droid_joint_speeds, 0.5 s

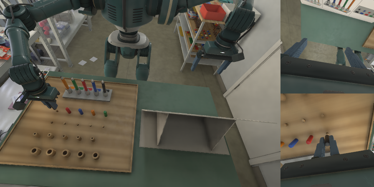R joints 82 42 -92 74 -94 82 -149, 553 -282 864, 0 -1 -100, 2 -100 1, 14. L joints -18 118 18 107 115 -81 24, 393 396 1043, 0 0 -100, 0 -100 0, 110. Torso joints 376. Base. Camera 842 98 1420, -60 3 -80, -7 99 9

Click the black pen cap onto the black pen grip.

[0.32, 0.02, 0.13, 0.17, 0.14, 0.40, 0.14, 1.00, 0.00, 0.00, 0.00, 0.00, 0.00, 0.00, 0.00, 0.00, 0.000, 0.000, 0.000, 0.000]
